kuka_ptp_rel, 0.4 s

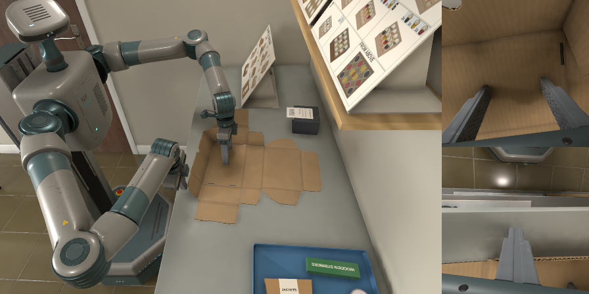R joints 74 60 -77 133 -94 79 -100, 453 -216 37, 4 27 -96, 14 95 27, 0. L joints 96 9 -107 87 -84 74 -113, 617 -31 15, 2 0 -100, 15 99 0, 79. Torso joints 610. Base. Camera 644 -861 845, -5 72 -69, 100 2 -5

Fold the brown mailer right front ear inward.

R: PTP_REL {A1 0.01, A2 -0.08, A3 0.00, A4 -0.32, A5 0.10, A6 0.01, A7 -0.23}
L: PTP_REL {A1 -0.08, A2 0.19, A3 0.05, A4 -0.08, A5 -0.01, A6 -0.27, A7 -0.29}
L: GRIP(79.8)
